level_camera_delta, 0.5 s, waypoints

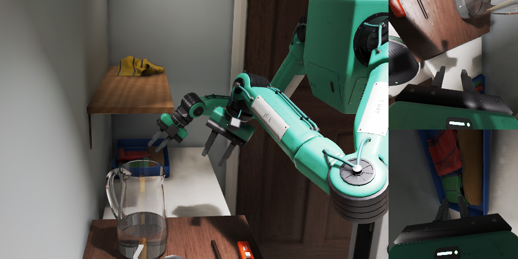R -133 522 1471, -67 74 -6, 74 67 7, 25. L 62 395 1045, -39 91 17, -84 -42 33, 40. Base. Camera 618, 1 30 96, 100 -2 0

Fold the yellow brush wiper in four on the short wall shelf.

R507493497499500501505 L500500500 B500500500
